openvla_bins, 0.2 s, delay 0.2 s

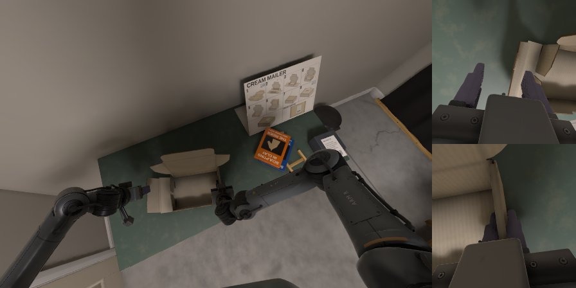R 20 189 844, -9 -30 95, 99 -15 5, 13. L -319 195 733, 6 10 99, 98 -19 -4, 60. Base. Head -8 68. Camera 886, 0 -37 -93

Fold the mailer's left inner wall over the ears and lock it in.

128 128 128 128 128 128 0 126 128 128 128 128 128 162 128 128 128 128 128
